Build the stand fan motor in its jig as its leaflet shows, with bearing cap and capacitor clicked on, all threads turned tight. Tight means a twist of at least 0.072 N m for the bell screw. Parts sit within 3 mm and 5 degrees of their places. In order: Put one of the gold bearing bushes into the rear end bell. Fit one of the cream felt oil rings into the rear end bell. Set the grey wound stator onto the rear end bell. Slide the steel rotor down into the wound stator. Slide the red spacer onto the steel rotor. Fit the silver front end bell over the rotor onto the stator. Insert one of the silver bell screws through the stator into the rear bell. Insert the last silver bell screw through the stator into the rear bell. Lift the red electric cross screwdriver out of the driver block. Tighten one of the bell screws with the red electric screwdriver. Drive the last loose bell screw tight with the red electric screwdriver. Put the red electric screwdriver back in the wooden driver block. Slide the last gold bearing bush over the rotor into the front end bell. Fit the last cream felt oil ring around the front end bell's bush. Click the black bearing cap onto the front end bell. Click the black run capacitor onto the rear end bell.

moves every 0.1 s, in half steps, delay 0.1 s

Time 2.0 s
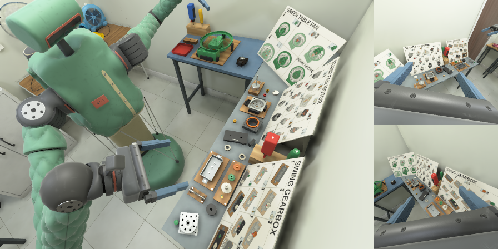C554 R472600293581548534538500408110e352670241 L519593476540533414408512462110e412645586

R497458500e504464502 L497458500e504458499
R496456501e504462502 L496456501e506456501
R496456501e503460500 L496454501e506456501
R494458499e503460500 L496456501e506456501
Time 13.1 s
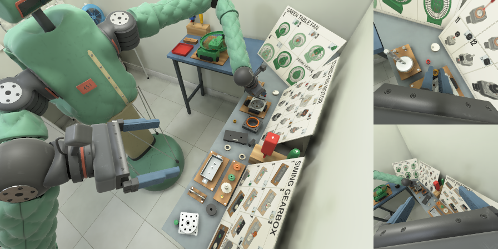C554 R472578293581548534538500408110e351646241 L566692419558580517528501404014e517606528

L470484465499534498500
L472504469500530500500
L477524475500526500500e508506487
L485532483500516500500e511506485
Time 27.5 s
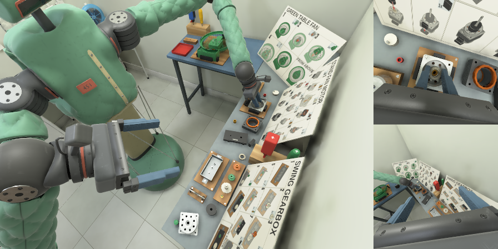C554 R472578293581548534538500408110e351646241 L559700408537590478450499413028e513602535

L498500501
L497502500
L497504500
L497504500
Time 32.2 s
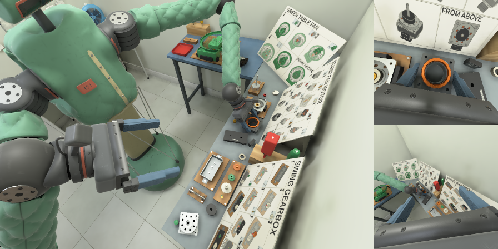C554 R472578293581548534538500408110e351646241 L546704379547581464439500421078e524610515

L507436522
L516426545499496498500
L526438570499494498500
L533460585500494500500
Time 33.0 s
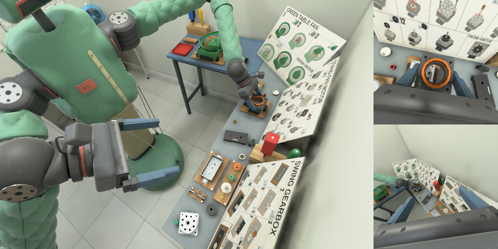C554 R472578293581548534538500408110e351646241 L555688400548581466443500418078e510601538

L508496524
L501504512
L498506504
L498502501
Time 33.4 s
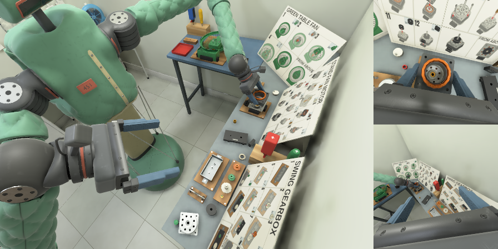C554 R472578293581548534538500408110e351646241 L559688408550580467444501417078e507600543

hold
L496494501
hold
hold
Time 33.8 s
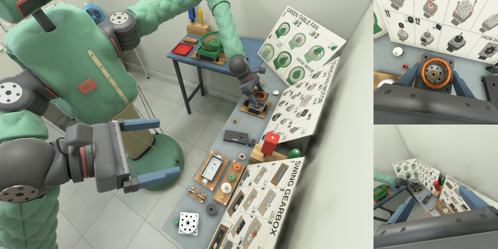C554 R472578293581548534538500408110e351646241 L559689409550580467444501417078e507600543

L496498498
L496504498
L497510500
L496514501
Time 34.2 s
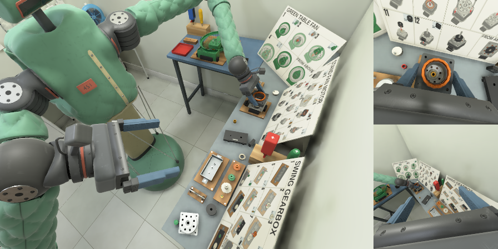C554 R472578293581548534538500408110e351646241 L559690408550580467444501417078e507600542

L496522501
L497528502
L497520502
L497512500500500500510
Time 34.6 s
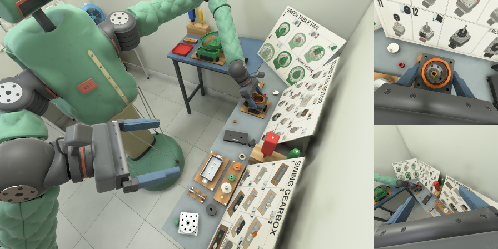C554 R472578293581548534538500408110e351646241 L559696408550580467444501417078e508602540

L497504500
L496498501
hold
hold
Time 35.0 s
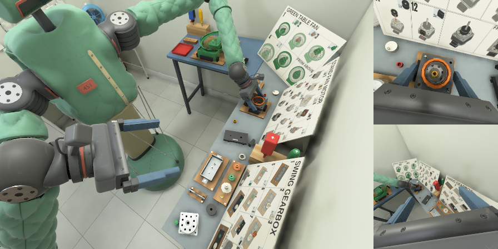C554 R472578293581548534538500408110e351646241 L559698408550580467444500417088e509602540

hold
hold
L498476501
L498454504500498500500
L499428516500496500500
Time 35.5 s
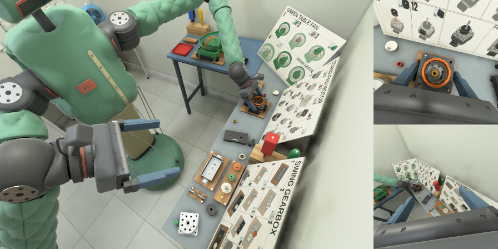C554 R472578293581548534538500408110e351646241 L559697408549581467444501417088e509602540

L502414530500494500500
L505416554500490500500
L507426574500484500500
Re508504504 L509438583500482500500e446484552
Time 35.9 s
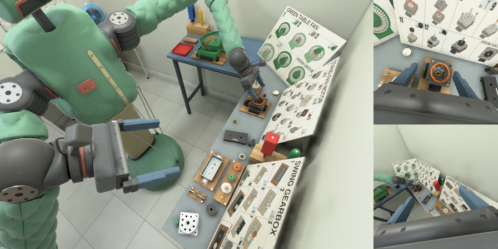C554 R472578293581548534538500408110e351646241 L560683414551581469448500415088e501597549

L511448589500482500460
L512460583500482500460
L506478570500486500460
L502500540500492500462
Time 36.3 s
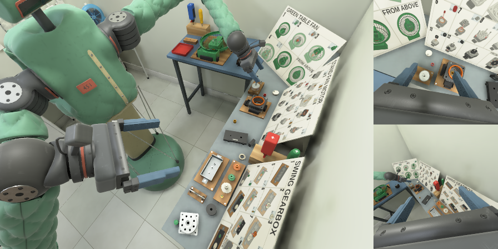C554 R472578293581548534538500408110e351646242 L562670434554581477461500408084e487593561

L500514517500496500500
L499514506
L498510501
hold
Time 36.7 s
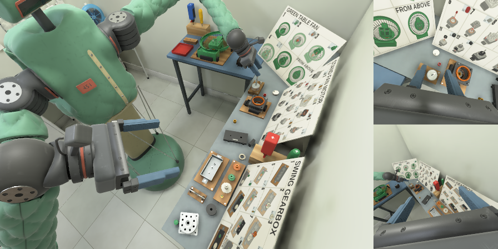C554 R472578293581548534538500408110e351646242 L563672440555581479464500407046e484592563

hold
hold
hold
L497510500500500500478
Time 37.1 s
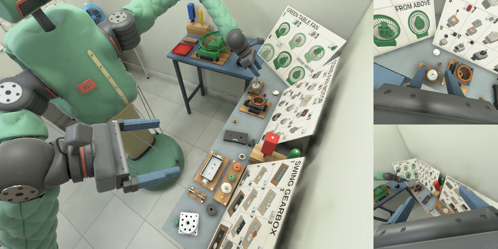C554 R472578293581548534538500408110e351646242 L563673440555581479464500407046e484592563

L496524498
L497534500
L497536500
L497530500
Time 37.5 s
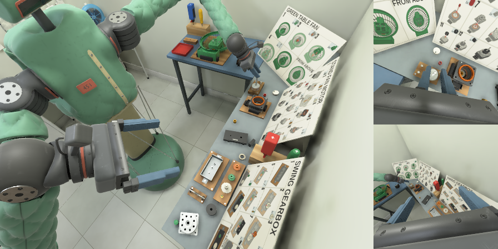C554 R472578293581548534538500408110e351646242 L563677440555581479464500407024e486592562

L497520500
L497508500
L497504500
hold
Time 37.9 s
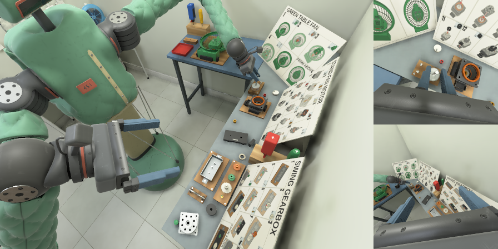C554 R472578293581548534538500408110e351646242 L563683440555581479464500407024e488593560

hold
L496496501500500500476
hold
hold
hold
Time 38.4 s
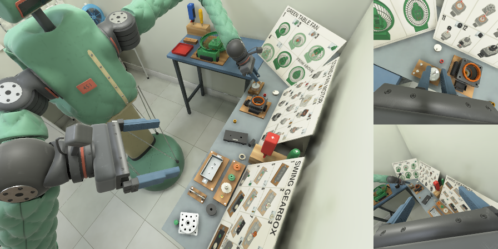C554 R472578293581548534538500408110e351646242 L563684440555581479464500407014e488593560

hold
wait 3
L498476501
L498454497
L495430479
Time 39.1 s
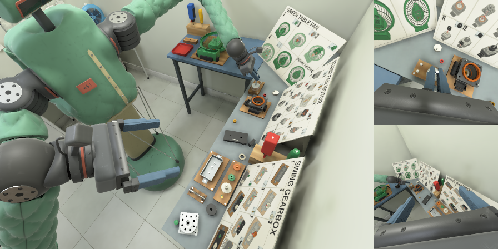C554 R472578293581548534538500408110e351646242 L563683440555581479464500407007e487593561

L491418454
L487436425
L485466405
L487482401
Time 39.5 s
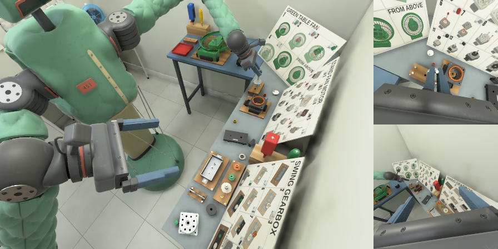C554 R472578293581548534538500408110e351646242 L562669430555581479464500407007e491593558

L487490411
L489504434
L489518461
L493520483
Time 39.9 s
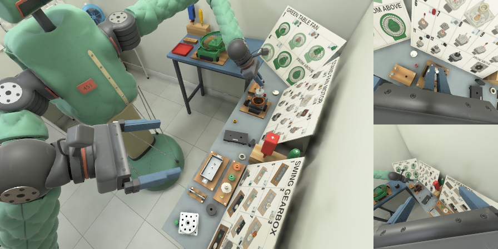C554 R473579293581548534538500408110e352646242 L560668411555581479465500406007e505597544

L495516496
L496512498
L496508498
L497504500
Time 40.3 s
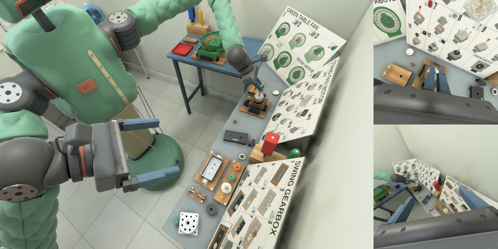C554 R472578293581548534538500408110e351646241 L559673409555581479464500407007e507598542

hold
hold
L496496501
hold
L497496500
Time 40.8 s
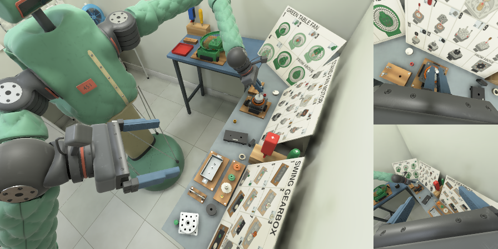C554 R472578293581548534538500408110e351646241 L559674409555581479464500407007e508599541

hold
L497500500
L497504500
L497506500
L497504500
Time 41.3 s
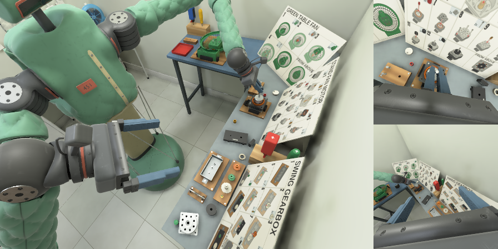C554 R472578293581548534538500408110e351646241 L559675409555581479464500407007e508599541

L498504501
L497502502
L496502501
L497502500
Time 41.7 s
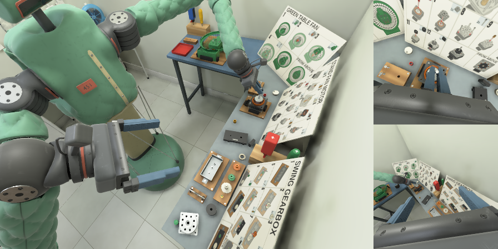C554 R472578293581548534538500408110e351646241 L559677409555581479464500407007e508599541

L497502500
L497502500
L496502501
L497504502e512498486
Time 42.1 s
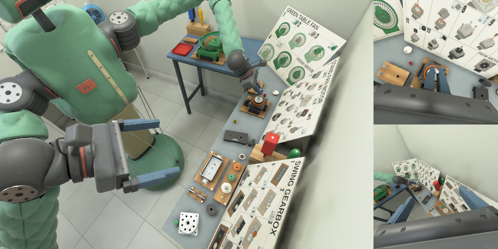C554 R472578293581548534538500408110e351646241 L559679409555581479464500407007e508599540

L498506501
L497504500
L496508501
L497506500
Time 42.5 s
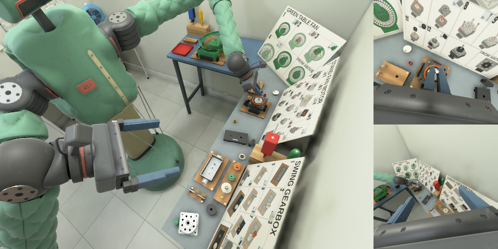C554 R472578293581548534538500408110e351646241 L559681409555581479464500407007e509599540

L497502500
hold
hold
L497496500500500500513
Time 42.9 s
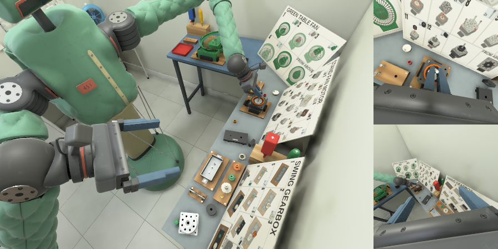C554 R472578293581548534538500408110e351646241 L559683409555581479465500407007e509599540

hold
hold
L497498500
L496494501
